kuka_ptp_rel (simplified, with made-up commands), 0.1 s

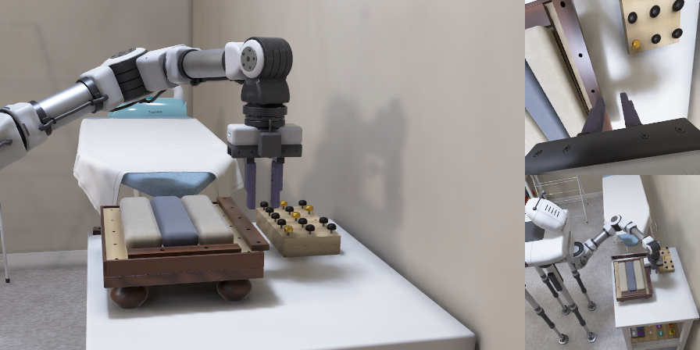R joints -34 110 82 96 68 95 26, 723 -150 120, 0 -1 -100, 100 0 0, 28. Torso joints 487. Base. Camera 463 -1185 384, 24 95 -20, 97 -24 2

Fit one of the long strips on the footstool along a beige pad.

PTP_REL {A1 -0.36, A2 -0.65, A3 0.58, A4 0.51, A5 0.68, A6 -0.63, A7 0.13}
